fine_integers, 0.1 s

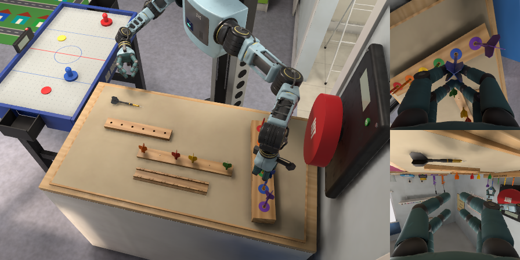R 452 -51 121, 33 92 -19, -94 34 0, 15, tips 18 -16 131, 19 16 131, -19 16 131, -19 -16 131. L 275 701 170, -6 5 -100, 92 39 -4, 0, tips 18 7 128, 19 -8 129, -19 -4 130, -19 4 130. Base. Camera 753 1015 1142, -31 -50 -81, -85 53 0
45219,-5057,12059,-10580,15118,8787,1538,1818,-1569,13135,1857,1589,13134,-1857,1641,13136,-1857,-1612,13132,27457,70144,16981,-16977,-25551,-103,0,1827,723,12839,1857,-813,12944,-1857,-446,12982,-1857,438,12968,0,0,0

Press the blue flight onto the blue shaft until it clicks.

45216,-5072,12060,-10571,15109,8793,1548,1817,-1575,13132,1857,1597,13141,-1857,1630,13163,-1857,-1611,13147,27418,70150,16877,-16952,-25514,-89,0,1827,-2154,10848,1857,3406,9129,-1857,3589,8899,-1857,-3607,8887,0,0,0
